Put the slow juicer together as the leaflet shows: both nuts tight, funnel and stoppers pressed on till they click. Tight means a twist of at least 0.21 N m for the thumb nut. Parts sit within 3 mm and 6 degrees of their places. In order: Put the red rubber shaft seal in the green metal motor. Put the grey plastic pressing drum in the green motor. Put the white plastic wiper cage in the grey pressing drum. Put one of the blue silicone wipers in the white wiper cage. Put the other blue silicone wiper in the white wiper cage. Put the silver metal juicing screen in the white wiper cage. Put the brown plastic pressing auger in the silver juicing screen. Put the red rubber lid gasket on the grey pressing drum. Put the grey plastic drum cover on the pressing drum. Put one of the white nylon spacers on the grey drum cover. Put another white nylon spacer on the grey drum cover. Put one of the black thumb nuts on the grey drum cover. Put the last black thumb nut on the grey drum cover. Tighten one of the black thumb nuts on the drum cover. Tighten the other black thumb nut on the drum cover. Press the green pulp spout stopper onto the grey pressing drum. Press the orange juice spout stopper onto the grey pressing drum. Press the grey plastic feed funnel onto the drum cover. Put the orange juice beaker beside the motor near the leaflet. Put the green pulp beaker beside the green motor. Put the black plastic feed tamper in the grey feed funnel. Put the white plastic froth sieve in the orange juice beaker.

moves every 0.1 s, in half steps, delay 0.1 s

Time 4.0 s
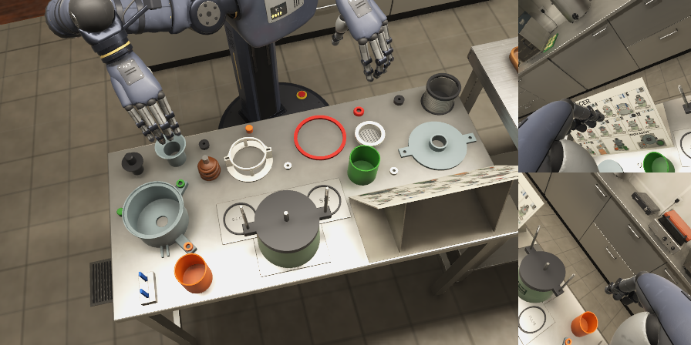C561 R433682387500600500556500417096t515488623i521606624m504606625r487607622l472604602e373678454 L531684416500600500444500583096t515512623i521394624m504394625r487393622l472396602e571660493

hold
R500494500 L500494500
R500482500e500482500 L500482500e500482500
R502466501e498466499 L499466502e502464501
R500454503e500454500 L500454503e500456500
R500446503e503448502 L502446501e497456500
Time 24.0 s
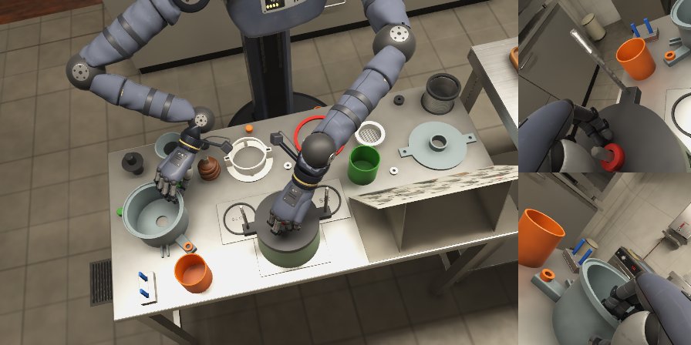C561 R417778387477591465449458424014t515531624i521561625m504558625r488558622l472562610e370713445 L492758359500600500563500577039t515480624i524427625m506426625r490460566l479461560e558702439

Rt500504500i500495500m500495500r500494500l500500499
Rt500504500i500495500m500495500r500495500
Rt500504500i500495500m500496500 Li499500500
Rt500501500
R502500501t501516494i499491496m500497497r500497500
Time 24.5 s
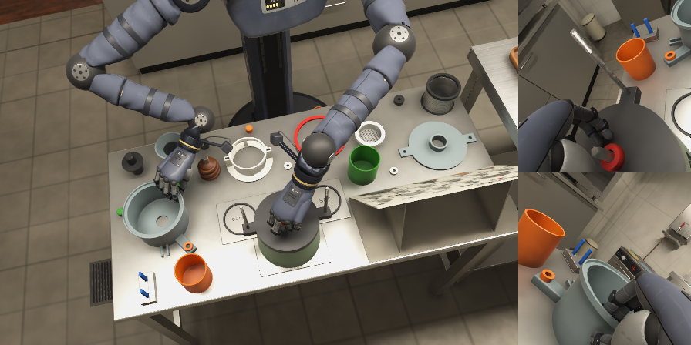C561 R417778386477591465449458424003t515535625i521556626m504551625r487551622l472561609e370713445 L492758359500600500564500577039t515480624i524427625m506426625r490460566l479461560e558702439

Rt504531485i499482491m501493495
Rt506542475i498477487m501490493l501499500
R500494500t505539477m501490495r501492496 L502498501
R500476500499498502500t503539477r502490495 L502480501i501500500
R500452500499496502500l500498500 L502458501
R500422500499490502500i497477488r502493497 L502442501
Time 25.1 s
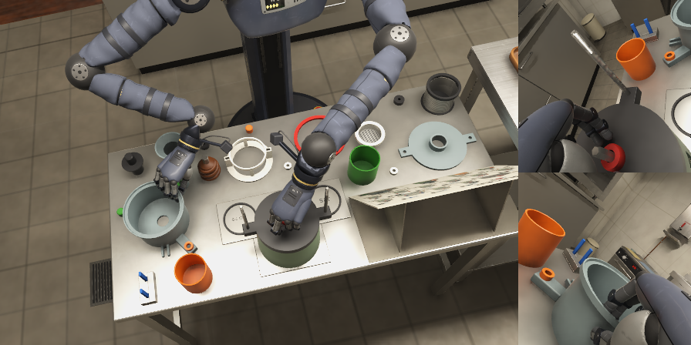C561 R417777387477591466450459424000t517539623i522554625m508549624r487549622l473561609e370712445 L492757359500600501564500577039t515480624i523427625m506427625r490460566l479461560e558701439

R501396498497484500500 L504434505
R502388491497480500500 L514434518e528458499
R504394478499476502500r501495497l501499500 L527440534500498500500
R514406455499472502500 L547452554500496500500
R523418434499468502500 L560466569500496500500
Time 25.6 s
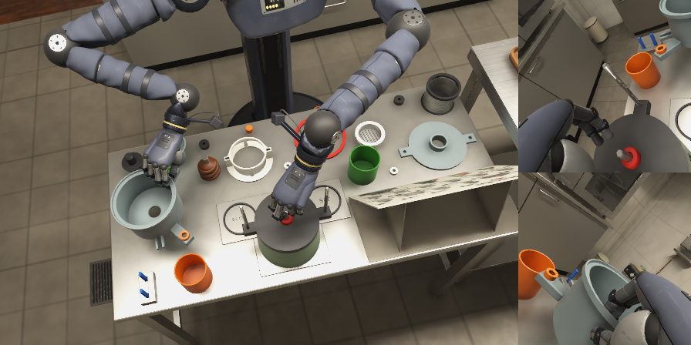C561 R418752384483591463462459417000t518539623i521554625m508548624r488548622l472560609e363695451 L495740363500600500563500578038t515480624i524427625m506427625r490460566l479461560e565691439

R528430428497464500500m497491494r501494497l500499500 L569482577500494500500
R531436431497462500500 L570494580503494500500
R532442436497462500500e500494500 L569502581503494500500e588490553
R534444443497462500500 L569506581500492500500
R536446450497462500500t502538478m498491495l501499500 L569510581500492500500
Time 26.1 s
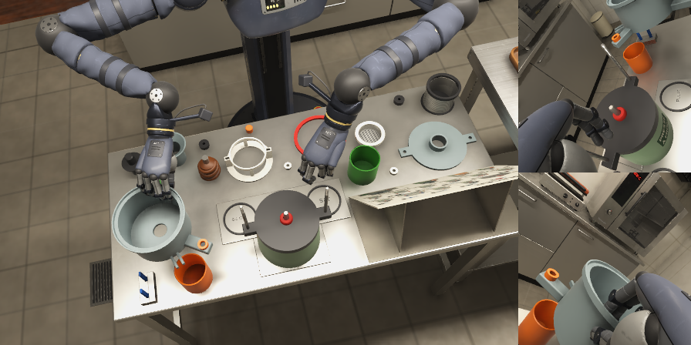C561 R426732364498592460495460409000t518539623i521554625m507548624r487548622l472558609e362689452 L514736385500600500558500582038t515480624i524427625m506427625r490460566l479461560e596687454

R540448455496464499500 L569516581503492500500
R543448460496464499500 L569520581503492500500
R544446466497462500500m501493496l500498500 L569524581502494501500e564506578
R546444473498462499500e516514469 L568526578502494501500
R553442481498462499500e520510465 L567528577501494498500
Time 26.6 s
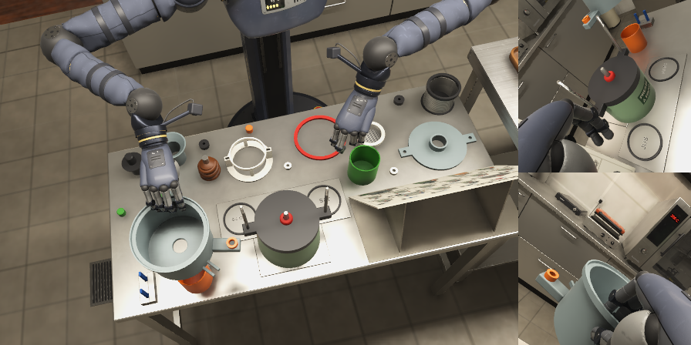C561 R437720353510592461524460412000t517539623i521554625m503548624r487548622l473558609e365693446 L531740405500600500552500585038t515480624i524427625m506427625r490460566l479461560e612689470

R560440488496462499500e526512460 L562538573501496498500
R564444499496464499500t502537478i498476488m500492496l501498499e526510460 L555544566502496501500
R571444512497464500500e530508458 L540542546
R576444526497464500500 L522538527
R580452544497466498500 L509522512501500498500
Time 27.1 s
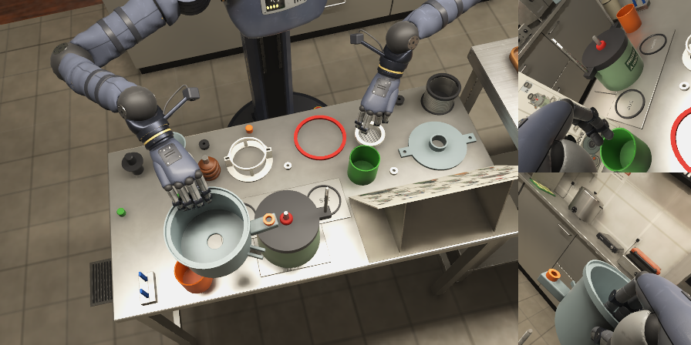C561 R454705351523591467553460425000t517539623i521554625m503548624r487547622l473556609e372696435 L547750422499600500548501587038t515480624i524427625m506427625r490460566l479461560e623693492

R580466557497468498500t501537478m502494496
R576484569498472499500
R566502574498476499500
R551526565498482499500
R533544546498486499500
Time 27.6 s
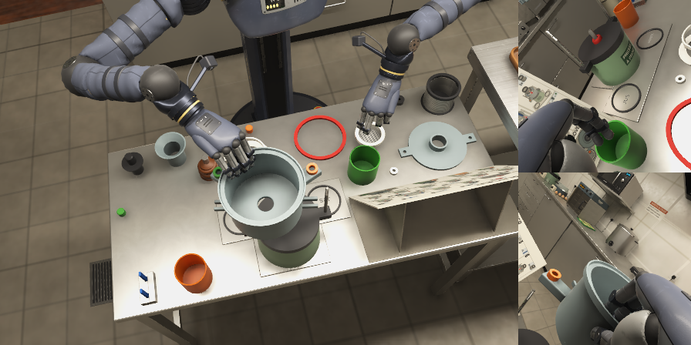C561 R476699367532591474572459443000t517539623i521554625m504548624r487547622l473556609e379698428 L548753424500600500548500587038t515480624i524427625m506427625r490460566l479461560e624694494

R514550524500490497500
R504544508
R500524503498498499500
R500504503
Rt500537478i498476487m501493496r502494496
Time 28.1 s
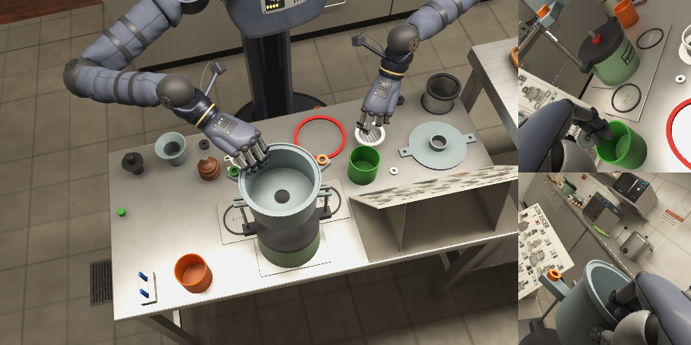C561 R480710373534591477576459449000t517539623i521554625m504548624r487547622l473556609e377702430 L548753424500600500548500587038t515480624i524427625m506427625r490460566l479461560e624694494

R499496502
hold
R497498500498492499500r501492496
R497498500499486502500
R499500502499488502500
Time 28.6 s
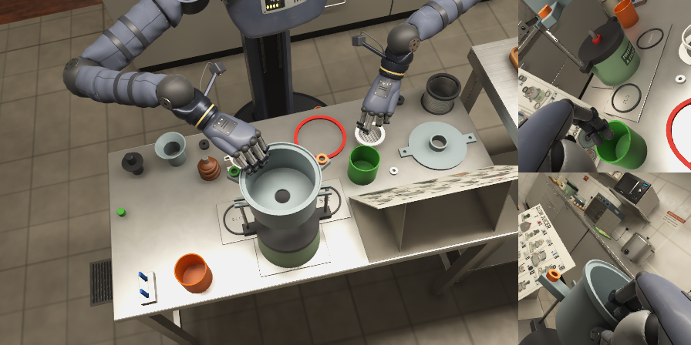C561 R480711373535591478577459451000t517539623i521554625m504548624r488547621l473556609e377702430 L548753424500600500548500587038t515480624i524427625m506427625r490460566l479461560e624694494

R499500502498492499500
R499500502
R499498502498498499500
Rt499537478r503493496
hold
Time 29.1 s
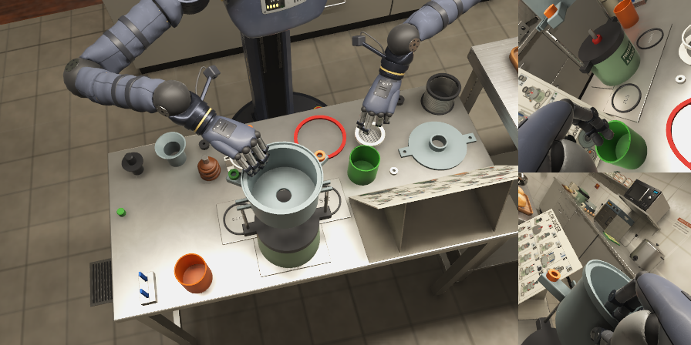C561 R480711373535592481581460457000t517539623i521554625m504548624r487547621l473556609e378702430 L548753424500600500549500587038t515480624i524427625m506427625r490460566l479461560e624694494

hold
hold
hold
R500494503
hold
Rt498537479m501494497
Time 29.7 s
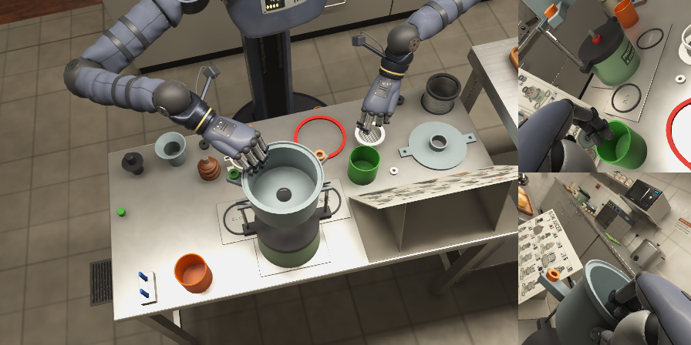C561 R480711374535592481581460457000t517539623i521554625m504548624r488547621l473556609e378702430 L548753424500600500548500587038t515480624i524427625m506427625r490460566l479461560e624694494

hold
hold
R499498502e495492504
R499502502500502497500
R499502502
R500504500
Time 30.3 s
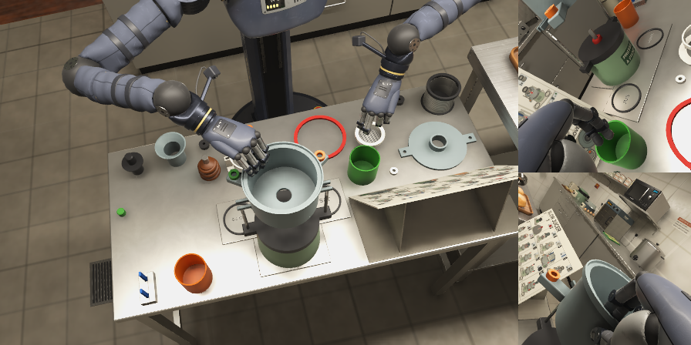C561 R480712374535592481580460456000t516539623i522554625m505548624r488547621l473556609e377701430 L548753424500600500548500587038t515480624i524427625m506427625r490460566l479461560e624694494

R500504500
R499506502
R499506502
R500504503
R500502503
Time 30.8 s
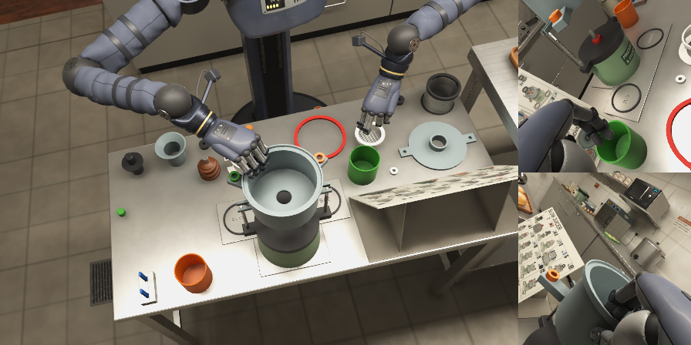C561 R480714373535592481580460456000t516539623i522554625m505548624r488547621l473556609e377702431 L548753424500600500548500587038t515480624i524427625m506427625r490460566l479461560e624694494

hold
hold
hold
R500514500
R500534500
R499546502
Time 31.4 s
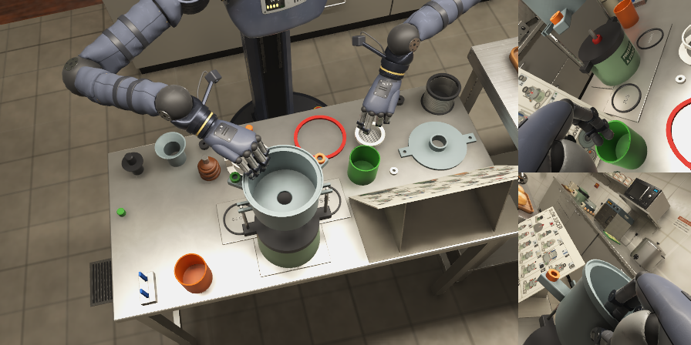C561 R480716373536591481580460456000t516539623i522554625m505548624r488547621l473556609e377702431 L548753424500600500548500587038t515480624i524427625m506427625r490460566l479461560e624694494

R499546502
R499546502t497536479r501492495
R499544502
R499546502
R499546502
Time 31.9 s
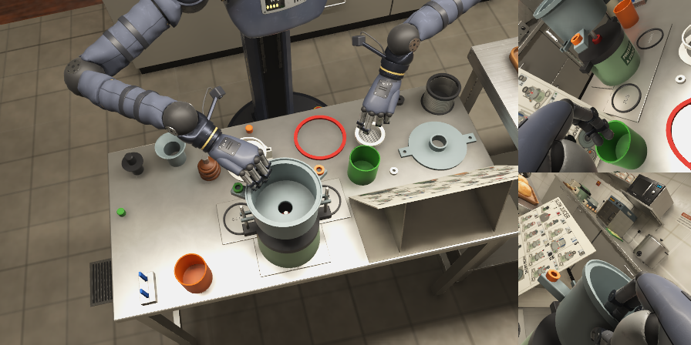C561 R480730373536591481580460456000t516539623i522554625m505548624r488547621l473556609e375705433 L548753424500600500548500587038t515480624i524427625m506427625r490460566l479461560e624694494

R502542501
R502534501
R500518503
hold
R499496502
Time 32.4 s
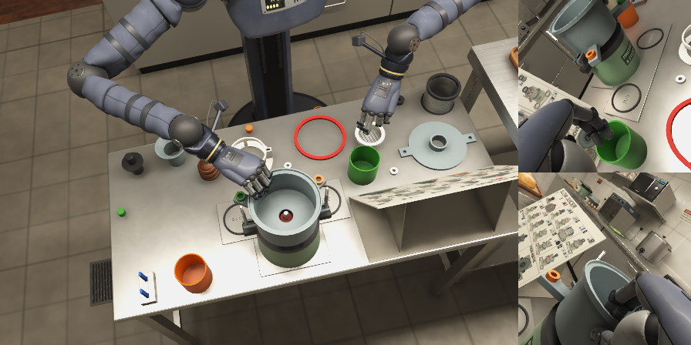C561 R480740373536592481580460456000t516539623i522554625m505548624r487547621l473556609e376708434 L548753424500600500548500587038t515480624i524427625m506427625r490460566l479461560e624694494

hold
R499498502
R500500500
R500502500
R502504501
R500506503
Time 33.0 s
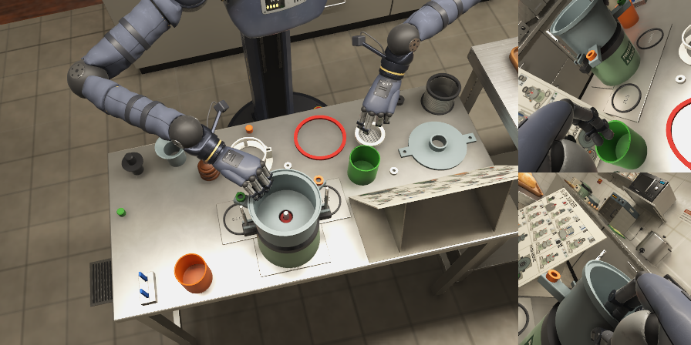C561 R480741373535592481580460456000t516539623i522554625m505548624r487547621l473556609e376709434 L548753424500600500548500587038t515480624i524427625m506427625r490460566l479461560e624694494

R499506502
R500504500
R500504500
R500506503
R499506502
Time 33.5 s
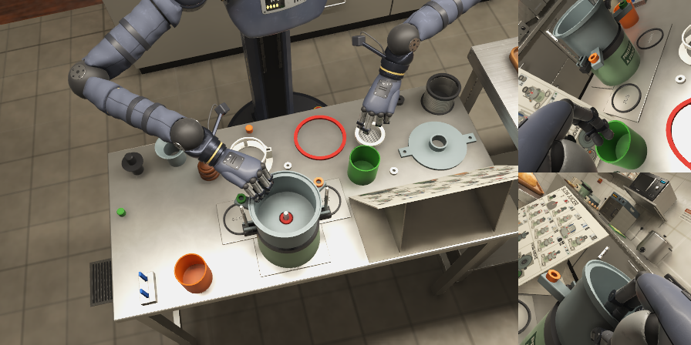C561 R480744373535592481580460456000t516539623i522554625m505548624r487547621l473556609e376710435 L548753424500600500548500587038t515480624i524427625m506427625r490460566l479461560e624694494

R500504500
R500502500
Rt496536479i497475486r502491495l501499500
hold
hold
Lt500501500i499498500
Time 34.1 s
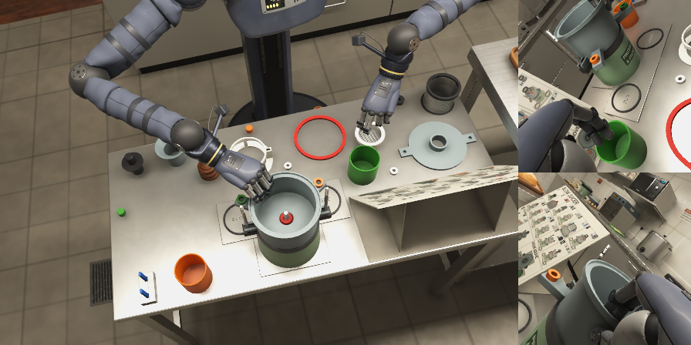C561 R480745373536591481580459456000t516539623i521554625m505548624r487547621l473556609e376710435 L548753424500600500548500587038t515480624i524427625m506427625r490460566l479461560e624694494

Lt500507501i499490502m500495501r500501505l500501501
Lt500519502i498482502m499484502r499498527l501503513
Lt500527499i498474499m498475501r497473550l499491537
Lt500525498i498477497m498474500r497446550l495459547
Lm498482498r497437528l492433528
R500502500 Lr500462507l491444506
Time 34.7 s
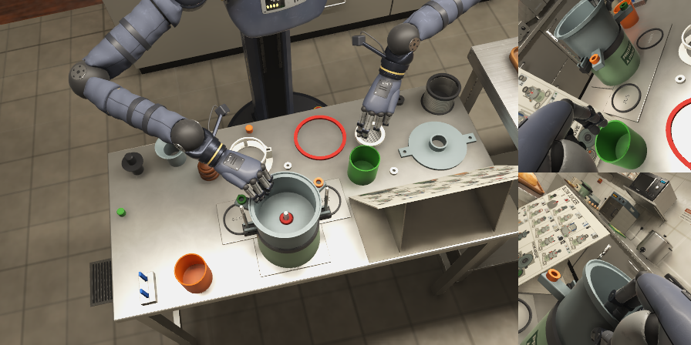C561 R480745373536591481580460456000t516539623i521554625m505548624r487547621l473556609e376710435 L548753424500600500548500587089t515505625i522400626m505403627r488438616l478453597e624694494

Lm500497499r501482498l498471493
Lr501492498l500492496
R500498500 Lr500494499
hold
hold
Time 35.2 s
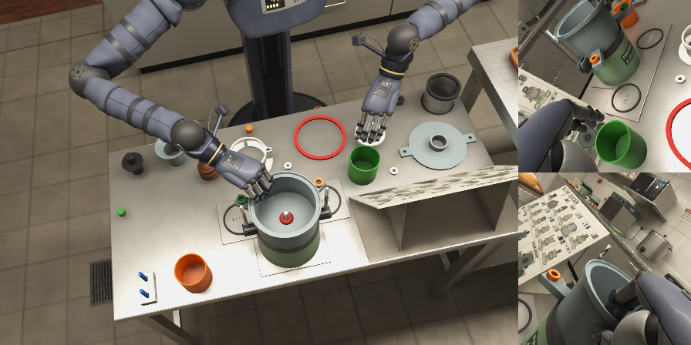C561 R480745373536592481580460456000t516539623i521554625m505548624r487547621l473556609e376710435 L548753424500600500549500587096t515512623i521394624m504394625r488394621l472396603e624694494

hold
R499498502
hold
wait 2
R500500500500500500500t498526488i498482491m500496498r502493497l500499500 Lt500491501i500504501m500505500r500505500l500503502
Rt498508497i499494498m500499499r501498499l500499500 Lt500484501i500512501m500512500r500512500l501509505
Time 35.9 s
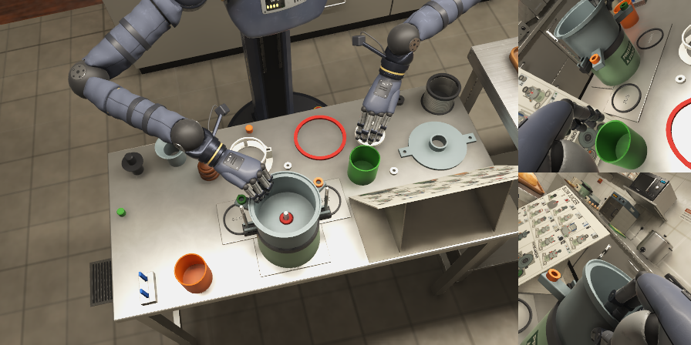C561 R480745374536591481580460456000t516539623i521554625m505548624r487547621l473556609e376710435 L548753424500600500548500587096t515512623i521394624m504394625r487393622l472396602e624694494

Rt500499500i500501500m500501500r500501500l500501500 Lt500485501i500512501m500512500r500512500
Rt500498500i500502500m500502500r500503500l500502500 Lt500488500i500512500m500512500r500512500l501509504
Rt499497500i500503500m500503500r500504500l500503500 Lt500487500i500511500m500512500r500512500l500508503
Rt499496500i500504500m500506500r499505500l500504500 Lt500486500i500511500m500512500r500512500l500509502
Rt499486501i500514500m500517501r500519500l500510500 Lt500486500i500511500m500512500r500512500l500512501
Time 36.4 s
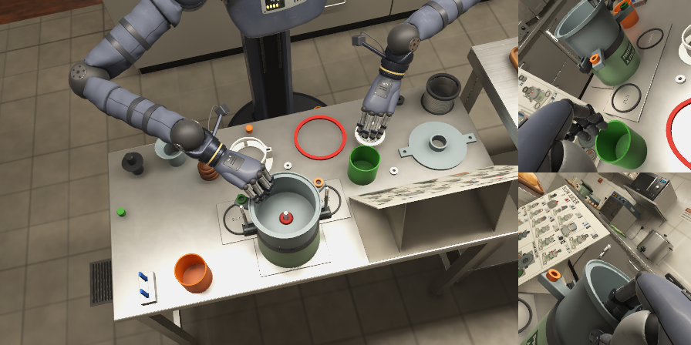C561 R480745373535592481580460456003t517536623i522557625m505551624r487550621l472558609e376710435 L548753424500600500548500587067t515492624i521411626m504411625r488410622l473408608e624694494

Rt499486501i500514500m500518501l500510501 Lt500490500i500512500m500512500r500512500l500512500
Rt499491501i500510500m499514501r501511500l500510500 Lt500498500i500510500m500510500r500510500l500511500
Rm499507500r501507500l500508500 Lt500499500i500505500m500505500r500505500l500504500
Lt500497499i500503499r500503500l500503500
Rr501504500 Lt501484497i500508499m500503499
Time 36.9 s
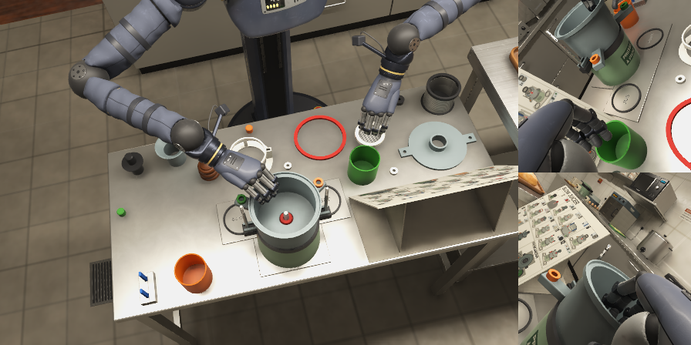C561 R480745374536591481580460456033t515522625i521571625m504570625r487568622l472571609e376710435 L548753424500600500548500587038t515480624i521427626m504427625r488427622l473425609e624694494

Lt500497500i500503500m500502500
Lt501489498i500507499m500505499
R500496500 L494502501t499508501i500496500m500499500
R500480500 L478504503500498500500
R500460500500502500500 L456508504500496500500i500495501
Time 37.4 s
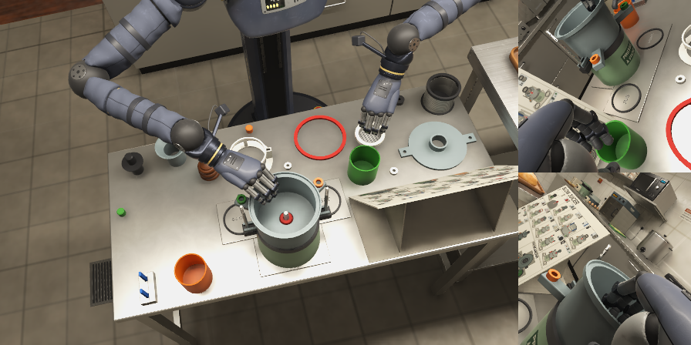C561 R480744374536591481580460456034t515522625i521571625m504571625r488572622l472574609e376710435 L548753424500600500548500587022t516469623i521434624m504431625r488428622l472426609e623694493

R498440499502506501500 L429512506500494500500
R495430496503510500500 L409516510500492500500
R481428488504516501500 L400518511500490500500
R466436479506524502500 L399516510498488499500e436536407
R452456468506530502500 L397516511498486499500e421538406
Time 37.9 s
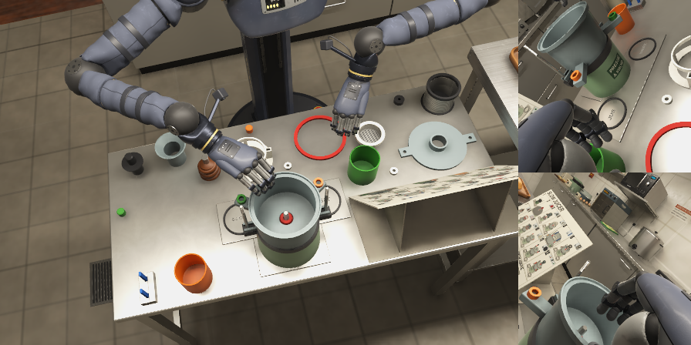C561 R478729372534592480576461449034t515522625i521571625m504571625r488572622l472574609e375705434 L528757426500600501543500590035t515478624i521429625m504428625r488428622l472426609e614702476

R439478461507534501500 L397518511500482500500e409544412
R438494459507536501500 L399520510500480500500e397548420
R444504464507536501500 L399520510500480500500e387546430
R452510468507536501500 L399520510500482500500e381542441
R455512470508536499500 L399520510498484499500e380540452
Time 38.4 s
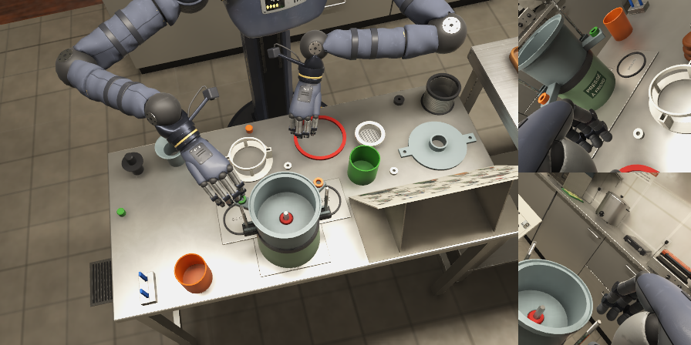C561 R463723362526594477556466425034t515522625i521571625m504571625r488572622l472574609e372701437 L500762429500600500527500596035t515478624i521429625m504428625r488428622l472426609e588713453

R458514472508536499500 L400522511498484499500e383536465
R461514475508536499500 L400524511500486500500e386552487
R464514477507536498500 L403524511499490502500e391576514
R467514477507534498500 L413526511499492502500e401584532
R469514478507534498500 L435526508e427566535
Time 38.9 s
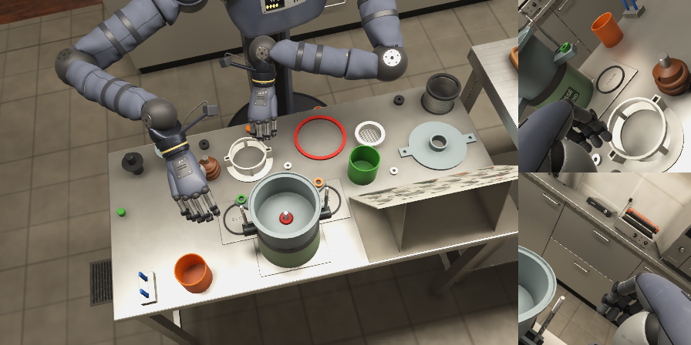C561 R451727355520595477526472408034t515522625i521571625m504571625r488572622l472574609e371701437 L472768432500600500513500599035t515478624i521429625m504428625r488428622l472426609e556728448

R470514479507536498500 L461522505500498500500e455544528
R470514479505536496500 L483514502e479522517
R470514479505536496500
R470516479505536496500
R472516481506536495500
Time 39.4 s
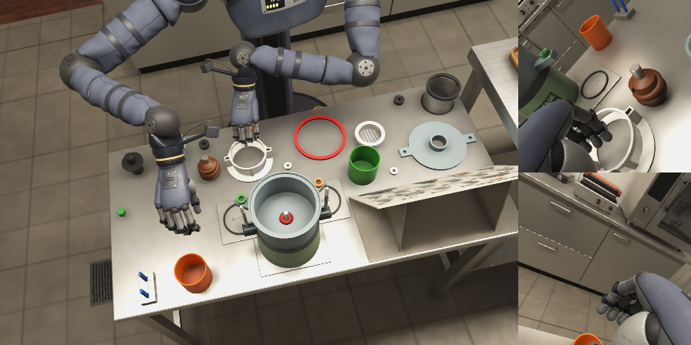C561 R442731349515596477493477403034t515522625i521571625m504571625r488572622l472574609e374703435 L462772433500600500511500599035t515478624i521429625m504428625r488428622l472426609e545738454

R469516481505536494500
R470516479504534495500
R470518479504534495500
R470518479503536492500
R469520481503536492500
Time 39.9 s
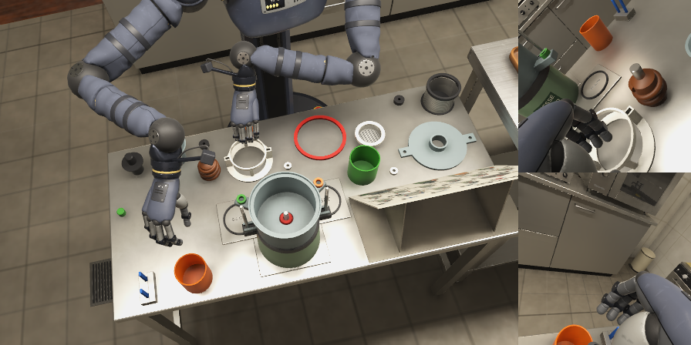C561 R433736343513596476460483410034t515522625i521571625m504571625r488572622l472574609e378707431 L462772433500600500511500599035t515478624i521429625m504428625r488428622l472426609e545738454

R468520480502536494500
R466522479502536494500
R466522479503536492500e517508485
R464524477502536491500
R463524476501536493500
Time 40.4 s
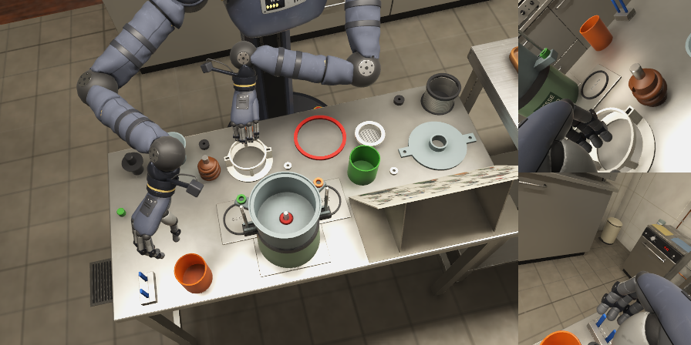C561 R424742338512596475431490429034t515522625i521571625m504571625r488572622l472574609e382711428 L462773433500600500511500599035t515478624i521429625m504428625r488428622l472426609e545738454

R458530475499536494500
R458534472499536494500 L500500500
R453538469498536493500
R447542467498534493500
R444554464498534493500
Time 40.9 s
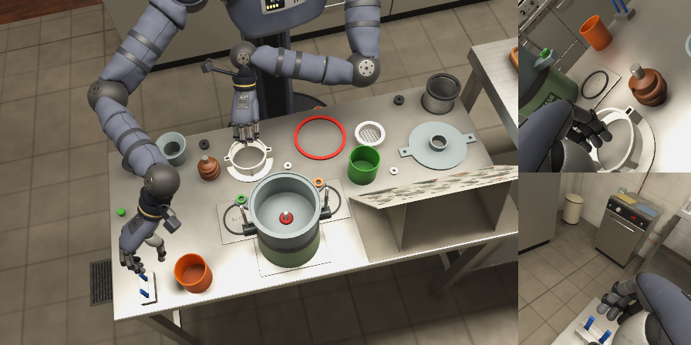C561 R412750330509595470410495456034t515522625i521571625m504571625r488572622l472574609e388715424 L462772433500600500511500599035t515478624i521429625m504428625r488428622l472426609e545738454

R446560465498532493500
R461554475496524495500
R478540486497516498500
R491520495
R500504500499502502500
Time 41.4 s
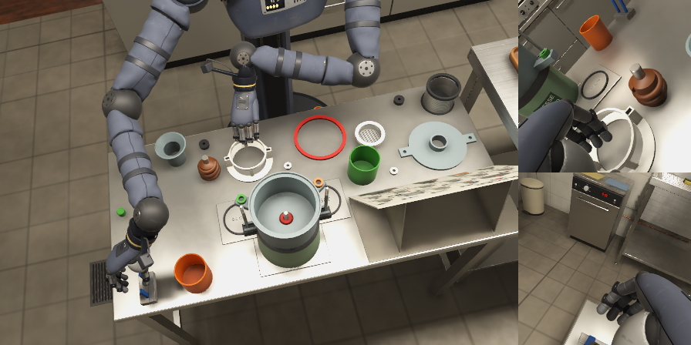C561 R400765322507594467402500481034t515522625i521571625m504571625r488572622l472574609e396720420 L462773433500600500511500599035t515478624i521429625m504428625r488428622l472426609e545738454

hold
hold
R500500500
hold
R500500500
R500500497
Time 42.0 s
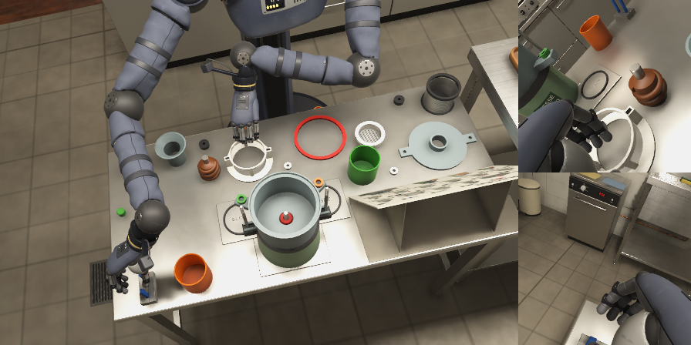C561 R400765322506594466402500481034t515522625i521571625m504571625r488572622l472574609e396720420 L462773433500600500511500599035t515478624i521429625m504428625r488428622l472426609e545738454

hold
hold
hold
L500520500e501518516
L500540500498498499500e501536531
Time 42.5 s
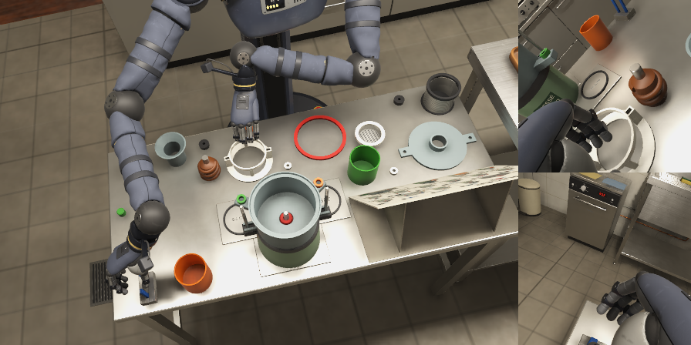C561 R400765322506594466402500481034t515522625i521571625m504571625r488572622l472574609e396720420 L462773433500600500511500599035t515478624i521429625m504428625r488428622l472426609e545738454

L502546501e501542538
L502540501499500502500e503538535
L500524500e503524522
L500508500
hold
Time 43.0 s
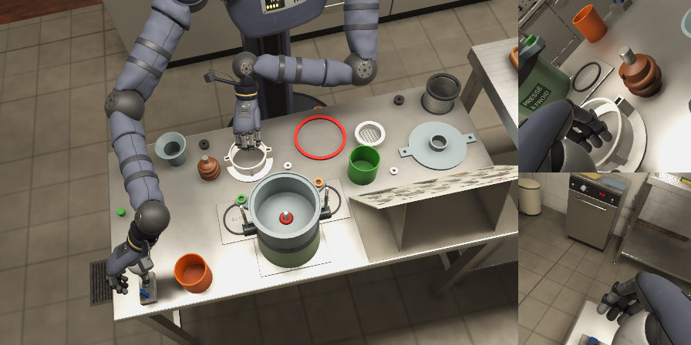C561 R400765322506594466402500481034t515522625i521571625m504571625r488572622l472574609e396720420 L462782433500600500510500599035t515478624i521429625m504428625r488428622l472426609e545747462

hold
Lt500496501i500505500m500504501r500505500l500505500
hold
Lt500496500i500505500m500505500r500505500l500505500
Lt500494500i500505500m500506500r500505500l500505500
Li500505500m500506500r500505500l500505500
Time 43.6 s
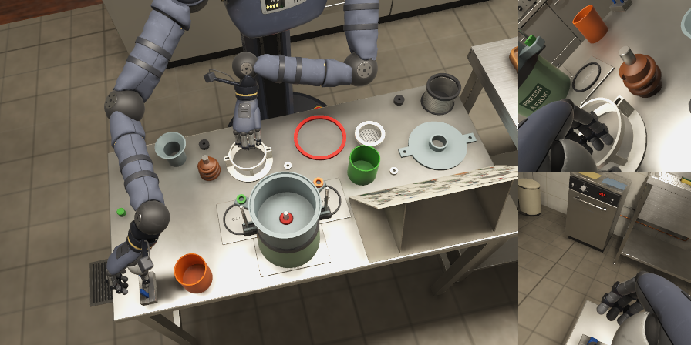C561 R400765322506594466402500481034t515522625i521571625m504571625r488572622l472574609e396720420 L462782433500600500510500599026t515474625i521434625m504433626r488433622l472431609e545747462

Lt500495500i500506500m500505500r500505500l500505500
Lt500495500i500506500m500506500r500505500l500505500
Lt500495500i500506500m500506500r500505500l500505500
Lt500495500i500506500m500506500r500505500l500505500
Lt500495500i500506500m500506500r500505500l500505500
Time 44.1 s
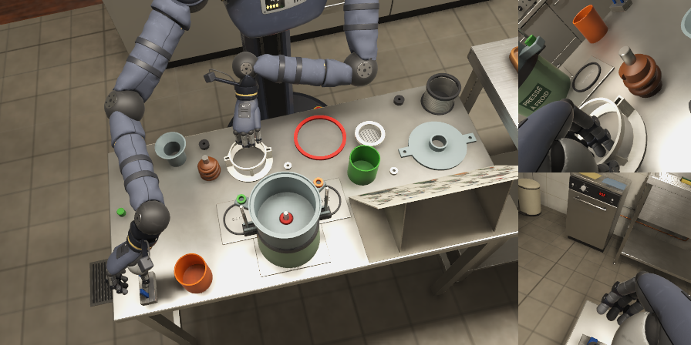C561 R400765322506594466402500481034t515522625i521571625m504571625r488572622l472574609e396720420 L462782433500600500510501599009t515466625i521443626m504442626r488441622l472439609e545747462

Lt500495500i500506500m500506500r500505500l500505500
Lt500498499i500503499m500501499r500508500l500508500
Lt502482493i499511495m500503497
Lt504467483i498519490m500507495
Lt505461479i498520489m500508496r501506497
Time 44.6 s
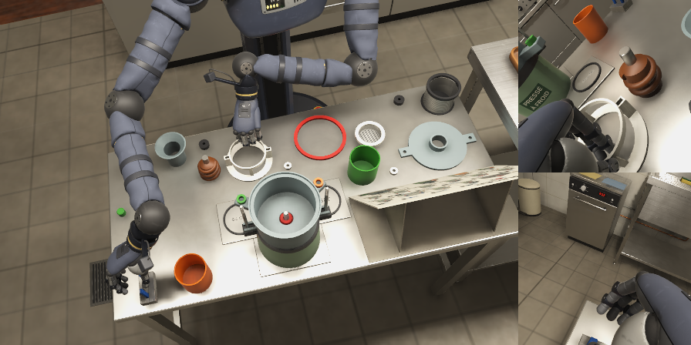C561 R400765322506594466402500481034t515522625i521571625m504571625r488572622l472574609e396720420 L462782433500600499510501599000t516462624i522446626m504449623r487448623l472449609e545747462

Lt503470485i498517491m500504498r501507497
L500490500e498504503
L500474500i498519491e494504505
L500460500t501473487r501503498
L502454501
